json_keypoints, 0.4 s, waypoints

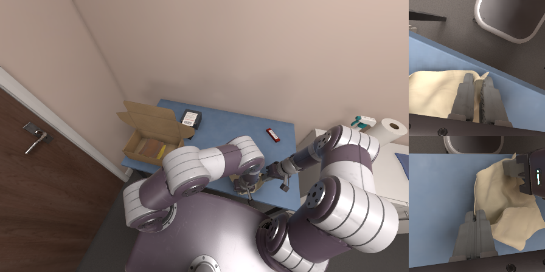R 351 -220 893, -6 31 -95, -15 94 31, 3. L 283 -114 814, 0 -1 -100, -23 97 -1, 14. Base. Camera 11 16 1674, 55 14 -82, 24 -97 0
{"right": {"points": [358.0, -256.7, 1007.4, 352.6, -230.3, 889.9, 349.2, -209.0, 897.0]}, "left": {"points": [282.5, -112.8, 933.6, 279.0, -97.9, 813.4, 286.8, -130.6, 813.8]}, "base": [0.0, 0.0, 0.000]}

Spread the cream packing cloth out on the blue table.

{"right": {"points": [357.8, -257.3, 1006.9, 352.5, -231.8, 889.1, 348.8, -208.7, 896.8]}, "left": {"points": [283.1, -118.3, 930.8, 281.0, -108.2, 810.6, 286.6, -132.3, 811.0]}, "base": [0.1, -0.6, 0.000]}
